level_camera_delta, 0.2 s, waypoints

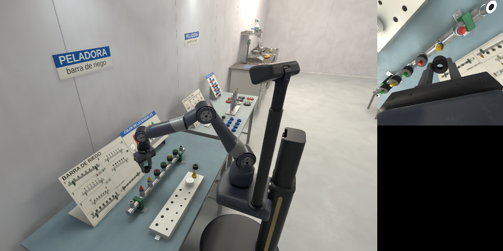R -243 753 903, -1 100 0, -72 0 -70, 36. Base. Camera 925, 0 47 88, 100 1 0

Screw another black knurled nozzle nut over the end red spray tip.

R489489448500447500492
